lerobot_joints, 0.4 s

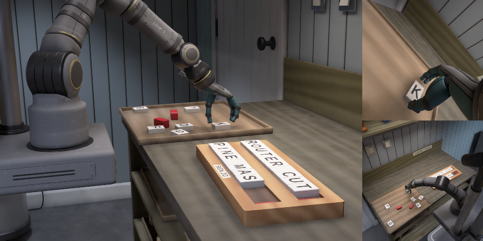R joints -64 38 -40 106 16 12 20, 511 218 36, 0 0 -100, 100 3 0, 55, tips 13 6 104, 18 73 105, 4 73 105. Torso joints 518. Base. Camera 91 -1162 369, 21 95 -23, 98 -22 -3
{"j1.pos": -63.8, "j2.pos": 37.7, "j3.pos": -40.4, "j4.pos": 105.9, "j5.pos": 16.4, "j6.pos": 12.1, "j7.pos": 19.5, "grip.pos": 68, "thumb_x.pos": 12.6, "thumb_y.pos": 5.8, "thumb_z.pos": 104.4, "index_x.pos": 18.0, "index_y.pos": 73.2, "index_z.pos": 105.4, "middle_x.pos": 3.7, "middle_y.pos": 72.9, "middle_z.pos": 104.9, "t1.pos": 517.5, "forward.pos": 0.0, "left.pos": 0.0, "turn_left.pos": 0.0}

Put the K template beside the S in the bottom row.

{"j1.pos": -62.5, "j2.pos": 39.2, "j3.pos": -38.8, "j4.pos": 106.1, "j5.pos": 17.1, "j6.pos": 10.2, "j7.pos": 19.4, "grip.pos": 56, "thumb_x.pos": 12.6, "thumb_y.pos": 10.9, "thumb_z.pos": 104.4, "index_x.pos": 18.0, "index_y.pos": 68.2, "index_z.pos": 105.4, "middle_x.pos": 3.7, "middle_y.pos": 67.9, "middle_z.pos": 104.9, "t1.pos": 517.6, "forward.pos": 0.0, "left.pos": 0.1, "turn_left.pos": 0.0}
